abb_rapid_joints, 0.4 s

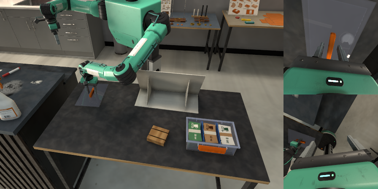R joints 92 83 -81 125 -84 99 -115, 424 -419 323, 0 -1 -100, -39 -92 1, 110. L joints 70 8 -103 95 68 -77 -55, 453 -72 25, 0 1 -100, 55 -83 -1, 45. Torso joints 789. Base. Camera 1036 918 893, -58 -51 -64, -64 76 -2
T_ROB_R: MoveAbsJ [91.6,83.4,-80.6,125.0,-84.1,99.1,-114.9], vmax, fine, tool0;
T_ROB_R: g_MoveTo 110.0;
T_ROB_L: MoveAbsJ [69.5,8.3,-102.8,95.2,67.7,-77.3,-54.8], vmax, fine, tool0;
T_ROB_L: g_MoveTo 44.8;
Set_torso [789.1];
Set_base [0.0,0.0,0.0];

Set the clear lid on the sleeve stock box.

T_ROB_L: MoveAbsJ [69.5,8.3,-102.8,95.1,67.9,-77.3,-55.0], vmax, fine, tool0;
T_ROB_L: g_MoveTo 0.0;
Set_base [0.1,-0.1,0.0];
